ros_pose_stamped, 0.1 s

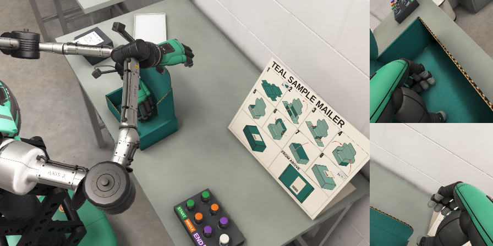R 550 -108 1146, 20 23 -95, 97 8 22, 52, tips 15 13 124, 21 80 125, 4 80 125, -12 80 121, -27 83 109. L 467 26 837, 1 0 -100, 0 100 0, 51, tips 16 -15 125, 21 -81 125, 4 -80 125, -12 -81 122, -27 -83 109. Base. Camera 166 -848 1947, 30 53 -79, 86 -51 -1
right_pose: {position: {x: 0.5497, y: -0.1075, z: 1.1460}, orientation: {x: -0.661, y: -0.734, z: -0.153, w: 0.004}}
right_gripper: {position: 0.0517}
right_thumb: {thumb_x: 0.0147, thumb_y: 0.0135, thumb_z: 0.1243}
right_index: {index_x: 0.0211, index_y: 0.0804, index_z: 0.1250}
right_middle: {middle_x: 0.0041, middle_y: 0.0799, middle_z: 0.1250}
right_ring: {ring_x: -0.0121, ring_y: 0.0803, ring_z: 0.1215}
right_little: {little_x: -0.0270, little_y: 0.0831, little_z: 0.1095}
left_pose: {position: {x: 0.4672, y: 0.0265, z: 0.8374}, orientation: {x: -0.002, y: 1.000, z: 0.001, w: 0.004}}
left_gripper: {position: 0.0505}
left_thumb: {thumb_x: 0.0158, thumb_y: -0.0146, thumb_z: 0.1247}
left_index: {index_x: 0.0210, index_y: -0.0805, index_z: 0.1253}
left_middle: {middle_x: 0.0041, middle_y: -0.0797, middle_z: 0.1252}
left_ring: {ring_x: -0.0123, ring_y: -0.0808, ring_z: 0.1216}
left_little: {little_x: -0.0275, little_y: -0.0831, little_z: 0.1093}
base: {forward: 0.0000, left: 0.0000, turn_left: 0.000}

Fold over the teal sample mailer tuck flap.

right_pose: {position: {x: 0.5506, y: -0.0857, z: 1.1435}, orientation: {x: -0.664, y: -0.735, z: -0.135, w: -0.017}}
right_gripper: {position: 0.0360}
right_thumb: {thumb_x: 0.0147, thumb_y: 0.0235, thumb_z: 0.1243}
right_index: {index_x: 0.0211, index_y: 0.0704, index_z: 0.1250}
right_middle: {middle_x: 0.0041, middle_y: 0.0709, middle_z: 0.1250}
right_ring: {ring_x: -0.0121, ring_y: 0.0713, ring_z: 0.1215}
right_little: {little_x: -0.0270, little_y: 0.0751, little_z: 0.1095}
left_pose: {position: {x: 0.4649, y: 0.0297, z: 0.8219}, orientation: {x: -0.002, y: 1.000, z: 0.005, w: 0.000}}
left_gripper: {position: 0.0474}
left_thumb: {thumb_x: 0.0158, thumb_y: -0.0166, thumb_z: 0.1247}
left_index: {index_x: 0.0203, index_y: -0.0779, index_z: 0.1246}
left_middle: {middle_x: 0.0041, middle_y: -0.0814, middle_z: 0.1253}
left_ring: {ring_x: -0.0122, ring_y: -0.0804, ring_z: 0.1216}
base: {forward: 0.0001, left: 0.0000, turn_left: 0.000}
